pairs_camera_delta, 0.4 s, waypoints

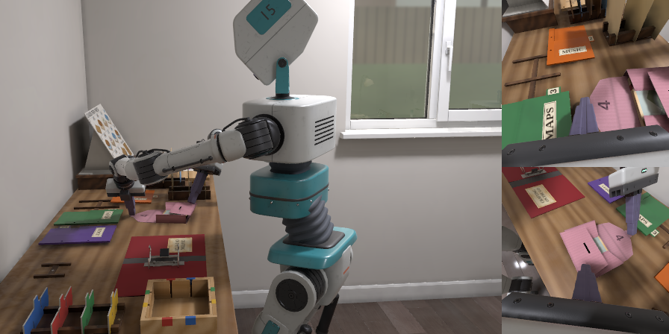R -219 123 2069, -34 91 -25, -79 -13 59, 0. L -434 161 2034, -2 64 77, 100 -1 4, 0. Base. Camera 602, 0 -98 -21

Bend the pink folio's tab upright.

R: position x=-2 y=-2 z=+0 rotation rx=+0.1 ry=-0.4 rz=-0.7 grip=+13 | L: position x=-1 y=+4 z=+1 rotation rx=-0.2 ry=-0.1 rz=+0.0 | base forward=+0 left=+0 turn_left=+0.0
